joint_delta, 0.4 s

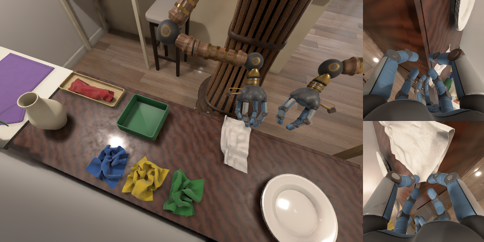R joints 39 51 -122 121 -8 -75 -56, 556 77 9, 71 30 -64, -69 47 -55, 34, tips 0 -27 179, 27 0 179, 0 27 179, -26 0 179. L joints 75 79 -144 138 -19 -54 -42, 518 229 40, 73 -25 -64, 65 53 54, 43, tips 0 32 178, 31 0 179, 0 -31 179, -32 0 179. Torso joints 353. Base. Camera 1036 -112 745, -44 -15 -88, -35 93 2

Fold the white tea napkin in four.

R525515483511500512504501t500500500i501500500m500500500r500500500 L500500500500500500500501i500500500m500501500r500500500 B500500500
